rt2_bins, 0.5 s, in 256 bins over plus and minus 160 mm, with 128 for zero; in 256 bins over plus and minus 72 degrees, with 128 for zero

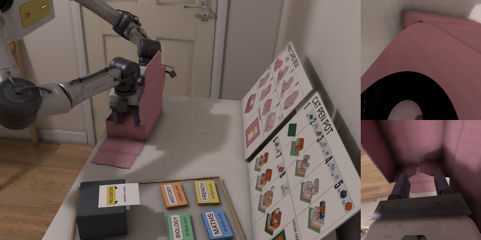R 455 -218 877, 1 0 -100, 100 -5 1, 56. L 466 -25 872, -5 -47 -88, -10 -88 47, 50. Base. Camera 728 -1199 1473, -9 86 -51, 99 12 3

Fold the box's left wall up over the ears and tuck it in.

0 128 128 128 128 128 128 103 128 128 113 163 124 127 157 128 128 128
